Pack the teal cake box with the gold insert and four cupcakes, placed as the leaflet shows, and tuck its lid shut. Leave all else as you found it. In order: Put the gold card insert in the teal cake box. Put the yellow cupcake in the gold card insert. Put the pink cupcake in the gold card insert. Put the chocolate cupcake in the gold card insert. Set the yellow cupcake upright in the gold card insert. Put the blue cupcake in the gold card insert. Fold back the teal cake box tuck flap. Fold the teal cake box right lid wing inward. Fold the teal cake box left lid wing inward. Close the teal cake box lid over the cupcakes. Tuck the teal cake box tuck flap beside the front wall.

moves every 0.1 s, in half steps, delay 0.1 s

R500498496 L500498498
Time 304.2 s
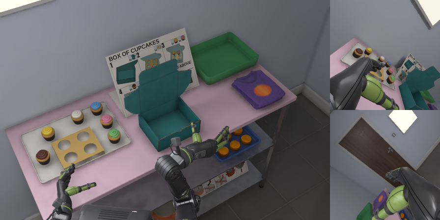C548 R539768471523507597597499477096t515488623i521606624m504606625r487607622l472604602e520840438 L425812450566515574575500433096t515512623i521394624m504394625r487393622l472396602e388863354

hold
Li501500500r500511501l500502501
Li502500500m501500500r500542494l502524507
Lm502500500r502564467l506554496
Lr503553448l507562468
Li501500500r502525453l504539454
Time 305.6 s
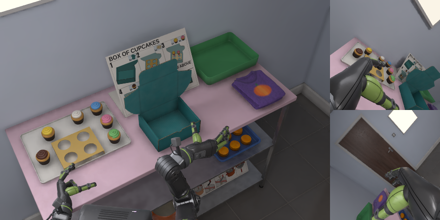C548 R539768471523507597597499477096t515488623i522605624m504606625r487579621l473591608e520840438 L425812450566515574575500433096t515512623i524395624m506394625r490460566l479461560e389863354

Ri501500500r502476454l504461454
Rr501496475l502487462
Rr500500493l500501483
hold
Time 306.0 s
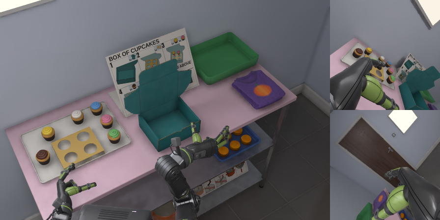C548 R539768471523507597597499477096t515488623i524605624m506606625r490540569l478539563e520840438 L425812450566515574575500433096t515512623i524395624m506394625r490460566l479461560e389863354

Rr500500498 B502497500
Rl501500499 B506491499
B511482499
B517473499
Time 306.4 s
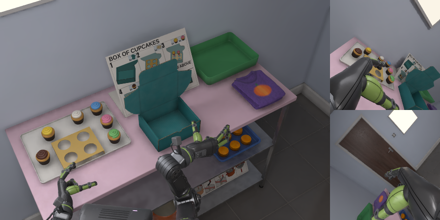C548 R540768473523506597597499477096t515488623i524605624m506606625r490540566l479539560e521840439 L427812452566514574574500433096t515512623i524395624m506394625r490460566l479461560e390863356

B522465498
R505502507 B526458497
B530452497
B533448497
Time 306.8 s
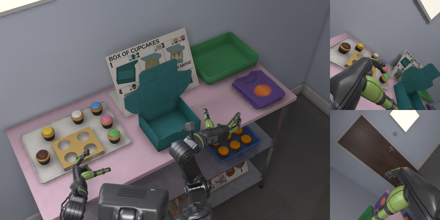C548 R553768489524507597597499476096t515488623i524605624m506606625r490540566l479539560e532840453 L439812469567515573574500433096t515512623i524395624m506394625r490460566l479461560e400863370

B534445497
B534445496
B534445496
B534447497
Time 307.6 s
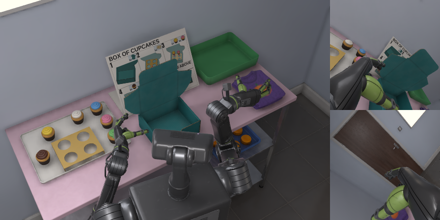C548 R587769532526507596597499474096t515488623i524605624m506606625r490540566l479539560e565839497 L473812514568515572573500431096t515512623i524395624m506394625r490460566l479461560e432863416

B515477498
B509486499
B503494500
hold
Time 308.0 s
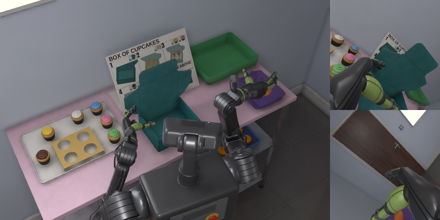C548 R594769540526507596597499474096t515488623i524605624m506606625r490540566l479539560e573839507 L480812523568515572572500431096t515512623i524395624m506394625r490460566l479461560e439863426

hold
hold
hold
hold
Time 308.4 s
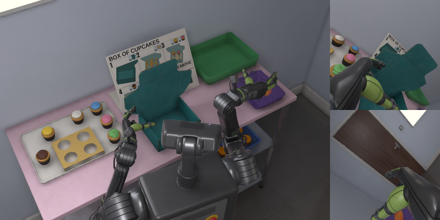C548 R593768539526507596596499474096t515488623i524605624m506606625r490540566l479539560e573839507 L479812522568515572572500431096t515512623i524395624m506394625r490460566l479461560e439863427

hold
hold
hold
Re484504498
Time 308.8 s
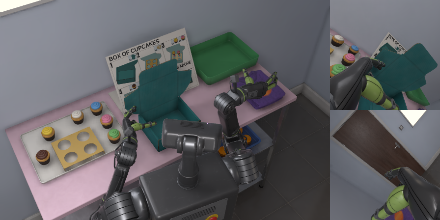C548 R593768540526507596596499474096t515488623i524605624m506606625r490540566l479539560e573840507 L479812522568515572572500431096t515512623i524395624m506394625r490460566l479461560e439863427

R500498498e451510494
Re428514490
Re424510487
Re424506485
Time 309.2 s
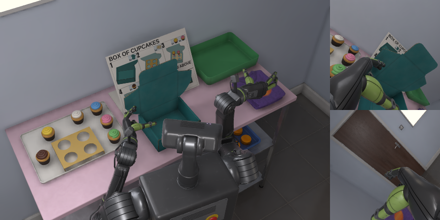C548 R593768540526507596597499474096t515488623i524605624m506606625r490540566l479539560e564841506 L479812522568515572572500431096t515512623i524395624m506394625r490460566l479461560e439863427

R500498496e422502483
Re421498481
R500500498e423492479
R504494500505506487500t500511501i500485501m500488500e483518478 L491498493499504508500t500489501i500508501m500512500
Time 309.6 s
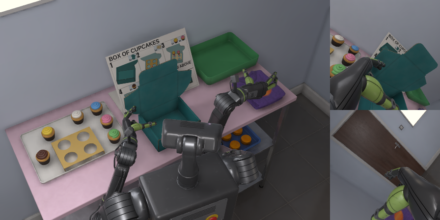C548 R593768540526507596597499474096t515488623i524605624m506606625r490540566l479539560e547841502 L479812522568515572572500431096t515512623i524395624m506394625r490460566l479461560e439863427

R510480501514514462500e590558476 L476500487494510521500
R505456506523518437500t500513501i500487500m500488500e653570468 L461500478490516535500t500492501i500507501m500505500
R489428509527518418500t500512500i500490500m500488500e661548468 L449502474487524546500m501500500
R463416512526516407500t500513500i500488500m500488500e653520468 L439506475486528552500t500495501i500503500m500503500r500500499l500500499
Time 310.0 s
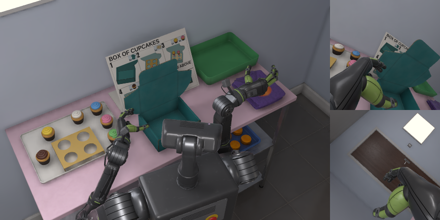C548 R594761541535485593588471462076t515500624i524590625m506594625r490540566l479539560e560850496 L473813519570532564565510424084t515502624i524403626m506403625r490460566l479461560e427857426

R435422515523510401500t500512500i500488500m500488500 L431508480486528554500t500498500m500503500r500499500
R414442522517506399500t500511500i500489500m500488500 L428510484484528556500t500496500i500501500m500501500r500500499
R401468529511506398500t500511500i500488500m500488500 L426510488484528556500t500502500m501500500r500500501
R402498543503504399500t500510500i500488500m500488500 L423512495486528554500t500502500i500501500m501500500
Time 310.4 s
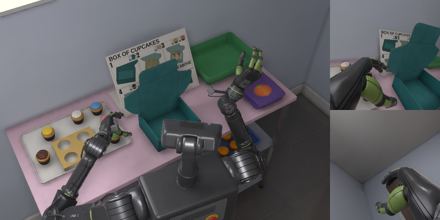C548 R578745545516450585543426449047t515515624i524575626m506578625r490540566l479539560e592851490 L457818515560567543539522411078t515499625i524405626m506405625r490460566l479461559e402836420

R412526560493504402500t500509500i500494500m500489500e630424473 L419514499486528554500i500501500m500501500l500500501
R438546577481500408500t500508500i500496500m500495500 L415516500486528556500
R474560593467492419500t500503500m500496500 L414516502486528556500m499500500
R494566585453482437500t500504500 L418516503488526554500
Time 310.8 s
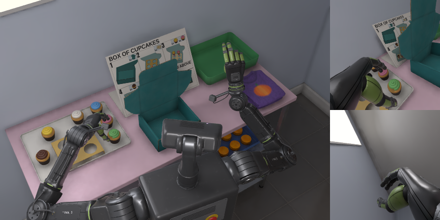C548 R560754561482460590482412456026t515526625i524566626m506567626r490540566l479539560e620835485 L438823514534591525509523403080t515501625i524406626m507406625r490460567l478461560e393821418

R490562557443474456500t500503499i500497499m500497499l500500499 L426514500489522548500
R482560536438472471500t500502500i500500499m500500499e545408487 L431514498491520543500
R478552517442472482500i500501500e533412490 L439512497492518537500
R476546499447476492500m500501500e521436492 L447510498494516533500
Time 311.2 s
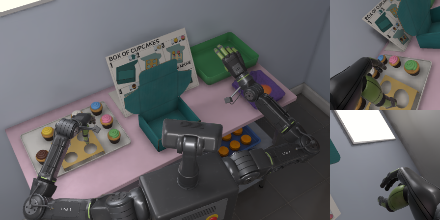C548 R557771574458508590459409489021t515528624i524564625m506565625r490540566l479539559e635813480 L421827514504599513486514402080t515501625i524406626m506406625r490460567l478461560e391814420

R477544491447478496500m500500501e498502502 L451508497493514531500
R479542488445480498500e491520509 L455508497493514529500
R486532485438484503500i500499500e506462501 L459506497495512525500
R496530484430490504500e517424494 L463506496497510523500
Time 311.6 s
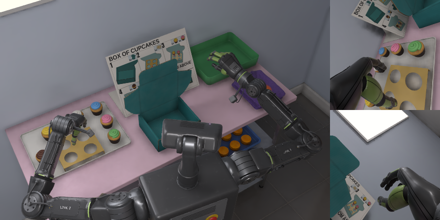C548 R551782571445544571456412520023t515528625i524566625m506565626r490540566l479539559e636808480 L409829514482598509473504404080t515501625i524406626m506406625r490460567l478461560e390811420

R513544486434502489500e513432492 L475502495498508516500
R535568492442512466500e504470500
R552576494451516455500
R556574494461516458500
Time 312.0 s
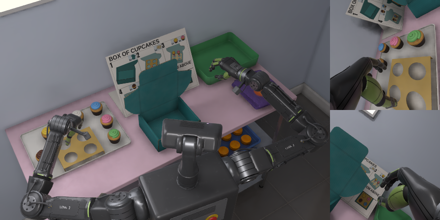C548 R557796568457579543448439559022t515528625i524565625m506565626r490540566l479539559e638796480 L405830514474596509468500405080t515501625i524406626m506406625r490460567l478461560e390810420

R540548493477512472500
L500498498
R502500496
R500498498500500498500
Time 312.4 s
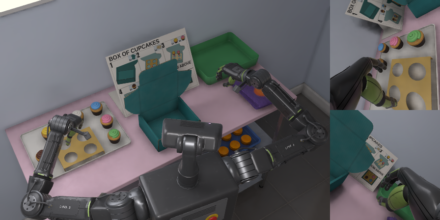C548 R564805567473590533444457571022t515528625i524565625m506565626r490540566l479539559e638795480 L405830514474596509468500405080t515501625i524406626m506406625r490460567l478461560e390810420

R500498498
hold
hold
hold
R500496496 L500498496
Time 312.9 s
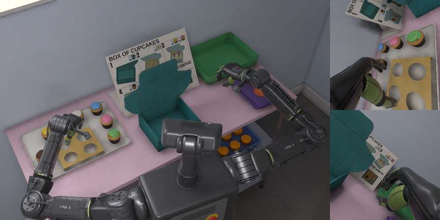C548 R564805568474591533444458571022t515528625i524565625m506565626r490540566l479539559e638796481 L405830514474596509468500405080t515501625i524406626m506406625r490460567l478461560e390810420

R499494494 L499496494
hold
hold
L500504498
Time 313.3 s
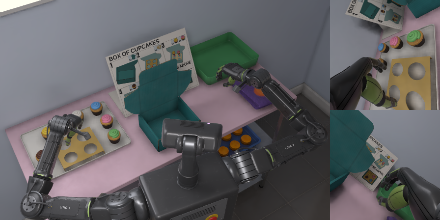C548 R564805567474591533444458571022t515528625i524565625m506565626r490540566l479539559e638796480 L405829513474596509468500405080t515501625i524406626m506406625r490460567l478461560e390810420

L502530502
L505558506500502500500
L504576504
L502580498
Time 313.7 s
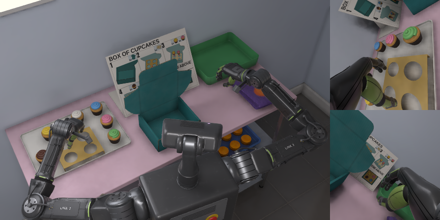C548 R564805567474591533444458571022t515528625i524565625m506565626r490540566l479539559e638796481 L405838514474596509467500406080t515501625i524406626m506406625r490460567l478461560e391813419

L500568496
L500548496
L500524498
R500498498
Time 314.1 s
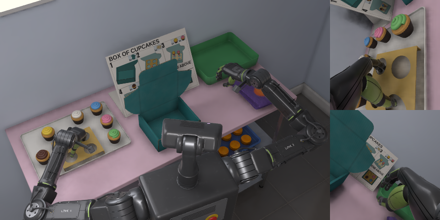C548 R564805567474591533444458571022t515528625i524565625m506565626r490540566l479539559e638796480 L406852514474596509467500406080t515501625i523406626m506406625r490460567l478461560e392818416

hold
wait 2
Lt500496500i500505500m500506500
Lt500490500i500511500m500512500
Lt500490500m500512500
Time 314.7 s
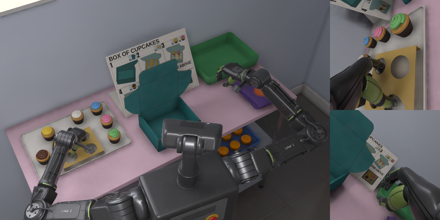C548 R564805567474591533444458571022t515528625i524565625m506565626r490540566l479539559e638796481 L406852514474596509467500406079t515500625i523406626m506407625r490460567l478461560e392818416

Lt500490500i500511500m500506500
Lt500493500i501504500m500505500
Lt500498500i501504500
Lt500498500i501504500
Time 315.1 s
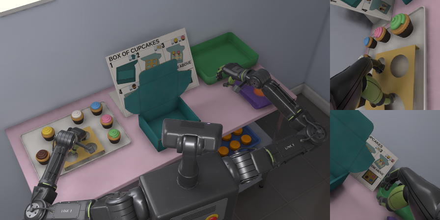C548 R564805567474591533444458571022t515528625i524565625m506565626r490540566l479539559e638796481 L406852514474596509467500406056t515489625i523417626m506418625r490460567l478461560e392818416

Lt500500499i500501500m500501500r500500499
Lt500495499i500502499m500502499r500500498l501500498
Lt500492499i500503500m500503499r500500497
Lr500500497l501500497
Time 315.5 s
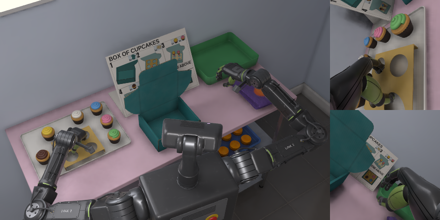C548 R564805567474591533444458571022t515528625i524565625m506565626r490540566l479539559e638796481 L406852514475596509467500406053t515487624i523418625m506420625r490460565l479461559e392818416

Lt500493500i500506500m500505500r500500497l501500497
Li500507500m500506500r500500497
Li500506500r500500497l501500498
Lt500496500i500504500m500503500r500500497l500500498
L498498498t500498500i500503500m500501500r500499498
L500480498i500502500l500499499
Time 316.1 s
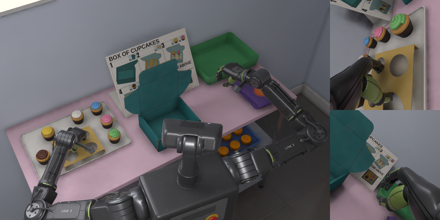C548 R564805567474591533444458571022t515528625i524565625m506565626r490540566l479539559e638796481 L406852514475596509467500406048t515485624i523420625m506423625r490460561l479461555e392818416

L502458496t500499500r500498501l500499501
L511450489m500500499r500499502l500500502
L524456477t500499500i500501500r500500503
L544454465l500501502
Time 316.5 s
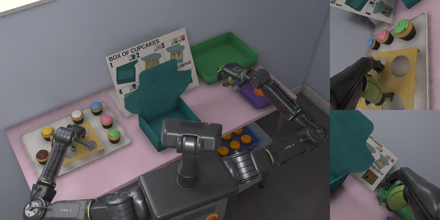C548 R564805567474591533444458571022t515528625i524565625m506565626r490540566l479539559e638796481 L407845513474596509467500406048t515486624i523420625m506424625r490459561l479460555e391816416

L563450455r500500502
L579448455t501500500l501500502
L592450459r500500502
L600456475
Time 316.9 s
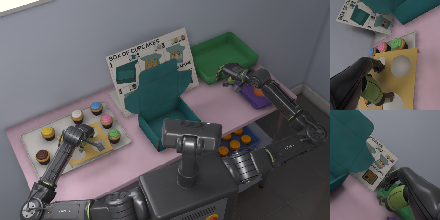C548 R564805567474591533444458571022t515528625i524565625m506565626r490540566l479539559e638796481 L420835505474596509467500406049t515486624i523420625m506423625r490459563l479461557e390813415

L603462488498500496500t500499500
L609468504497500494500
L608476516
L608482528498500496500m500500501
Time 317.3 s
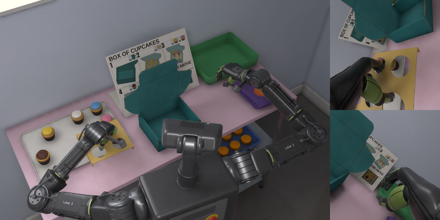C548 R564805567474591533444458571022t515528625i524565625m506565626r490540566l479539559e638796481 L442827502476597508467500405050t515486624i523420625m506423625r490459565l479461558e394813431

L605486534497500494500
L603492541499500494500
L600494545499500494500
L596496547499500494500
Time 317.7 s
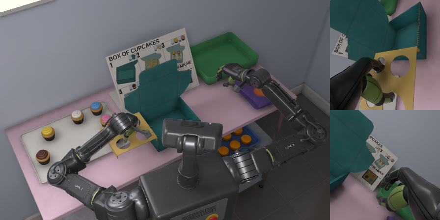C548 R564805567474591533444458571022t515528625i524565625m506565626r490540566l479539559e638796481 L466824510479598507468500405050t515487624i523420625m506423626r490459565l479461558e408813454

L596498551499500494500e576486568
L595500558500500496500e571474560
L591502560500500496500e560448552
L583502561499500494500e555444542
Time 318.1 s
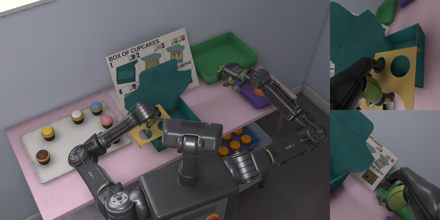C548 R564805567474591533444458571022t515528625i524565625m506565626r490540566l479539559e638796481 L488824522482598505468499405050t515487624i523420625m506423626r490459565l479461558e425809470

L571502560
L556504548
L538502534502500498500
L518500518
